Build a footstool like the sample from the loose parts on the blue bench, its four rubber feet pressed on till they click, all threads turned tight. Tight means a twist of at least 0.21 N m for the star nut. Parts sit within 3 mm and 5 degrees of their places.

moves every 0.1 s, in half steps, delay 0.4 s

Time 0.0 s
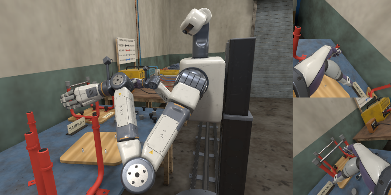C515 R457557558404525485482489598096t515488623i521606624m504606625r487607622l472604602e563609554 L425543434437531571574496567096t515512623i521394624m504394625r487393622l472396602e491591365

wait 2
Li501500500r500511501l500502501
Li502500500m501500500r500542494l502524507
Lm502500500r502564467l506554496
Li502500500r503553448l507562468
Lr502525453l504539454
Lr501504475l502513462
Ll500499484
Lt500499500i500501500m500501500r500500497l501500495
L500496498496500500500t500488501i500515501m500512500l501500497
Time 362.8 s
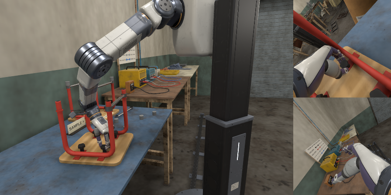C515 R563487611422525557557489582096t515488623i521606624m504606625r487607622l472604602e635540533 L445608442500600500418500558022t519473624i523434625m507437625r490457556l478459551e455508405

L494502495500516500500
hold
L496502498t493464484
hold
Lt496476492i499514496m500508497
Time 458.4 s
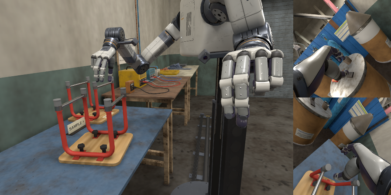C515 R457524430484597484482481403079t515500624i524594625m506594625r490540566l479539559e487520531 L534526315481582447551555566040t515481624i523426626m506425625r490460566l479461560e531425353

hold
hold
hold
hold
hold
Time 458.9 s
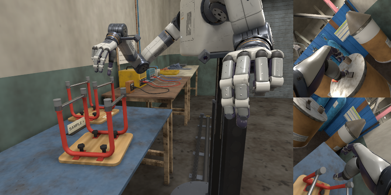C515 R457519430479595478482474405080t515499624i524594625m506594625r490540566l479539559e487520532 L534526314481582447551555566040t515481624i523426626m506425625r490460566l479461560e531425353

hold
hold
hold
hold
hold
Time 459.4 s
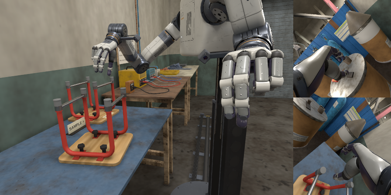C515 R457519430479595478482475405080t515499624i524594625m506594625r490540566l479539559e487520532 L534526315481582447551555566040t515481624i523426626m506425625r490460566l479461560e531425353

hold
hold
hold
hold
hold
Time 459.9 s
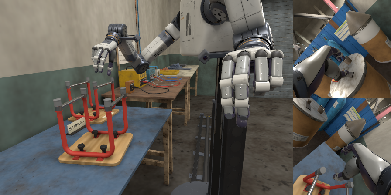C515 R457519430479595478482475405080t515499624i524594625m506594625r490540566l479539559e487520532 L534526315481582447551555566040t515481624i523426626m506425625r490460566l479461560e531425353

done
